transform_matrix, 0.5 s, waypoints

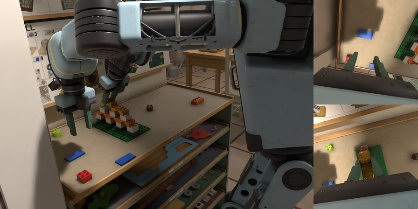R 562 -71 933, 45 -23 -86, -44 -90 0, 31. L 547 171 931, 0 0 -100, -44 -90 0, 47. Base. Camera 106 815 1305, 26 -89 -38, -96 -26 -5
right matrix: 0.773 -0.443 0.454 0.562 -0.380 -0.896 -0.229 -0.071 0.508 0.005 -0.861 0.933; gripper: 0.031
left matrix: 0.900 -0.437 0.002 0.547 -0.437 -0.900 -0.005 0.171 0.003 0.003 -1.000 0.931; gripper: 0.047
base: 0.000 0.000 0.000

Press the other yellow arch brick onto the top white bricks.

right matrix: 0.775 -0.439 0.455 0.562 -0.377 -0.898 -0.224 -0.070 0.508 0.002 -0.862 0.930; gripper: 0.000
left matrix: 0.901 -0.434 0.000 0.547 -0.434 -0.901 0.004 0.170 -0.002 -0.004 -1.000 0.932
